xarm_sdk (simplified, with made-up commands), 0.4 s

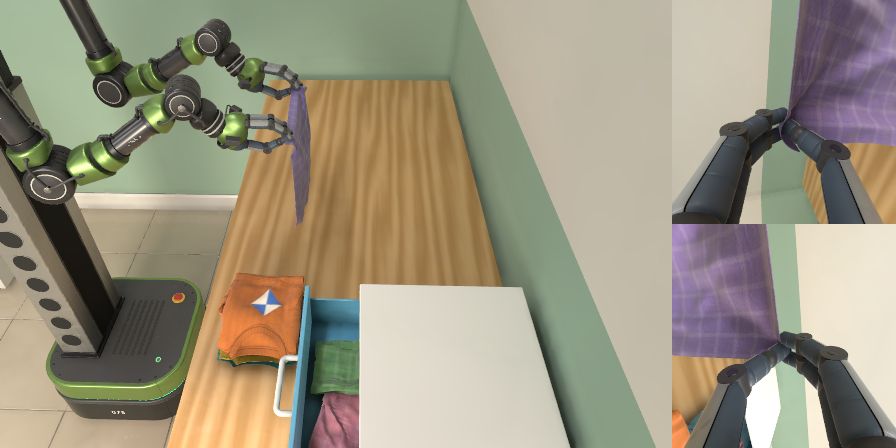R 652 -106 1130, 97 15 -21, 21 -1 98, 0, tips 0 -2 144, 12 3 147, -12 3 147. L 652 131 1130, 97 -14 -21, -21 -1 -98, 0, tips 0 3 145, 12 -3 147, -12 -3 148. Base. Camera 804 -1090 1765, -3 74 -67, 100 3 -1
right.set_servo_cartesian([651.8, -106.4, 1130.4, 102.0, -2.5, 98.5])
right.set_gripper_position(0)
right.move_thumb(0.0, -2.2, 144.4)
right.move_index(11.5, 3.2, 147.0)
right.move_middle(-11.5, 3.2, 146.9)
left.set_servo_cartesian([651.6, 131.1, 1129.6, -102.2, -2.2, -98.0])
left.set_gripper_position(0)
left.move_thumb(0.0, 2.9, 145.2)
left.move_index(11.5, -3.3, 146.8)
left.move_middle(-11.5, -2.8, 147.6)
base.move(0.0, 0.0, 0.0)

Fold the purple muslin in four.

right.set_servo_cartesian([651.7, -106.4, 1130.7, 102.0, -2.5, 98.5])
right.move_thumb(0.0, 19.6, 130.7)
right.move_index(11.5, -15.6, 137.2)
right.move_middle(-11.5, -15.0, 136.3)
left.set_servo_cartesian([651.4, 131.3, 1129.7, -102.2, -2.2, -98.0])
left.set_gripper_position(3)
left.move_thumb(0.0, -20.6, 130.8)
left.move_index(11.5, 15.3, 136.8)
left.move_middle(-11.5, 17.9, 136.0)
base.move(-0.2, 0.0, 0.0)
